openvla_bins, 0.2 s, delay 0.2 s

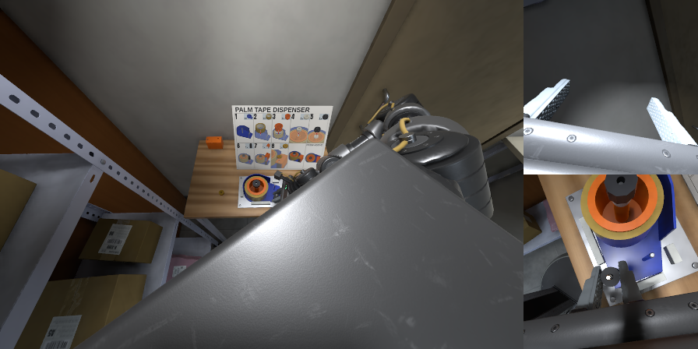R 59 97 749, -49 35 79, 19 -85 49, 23. L -4 -476 -36, 46 -76 46, 71 63 33, 110. Base. Head -36 60. Camera 749, 0 -50 -87

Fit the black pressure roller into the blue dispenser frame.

128 127 126 128 128 128 88 128 128 128 128 128 128 255 128 128 128 128 128
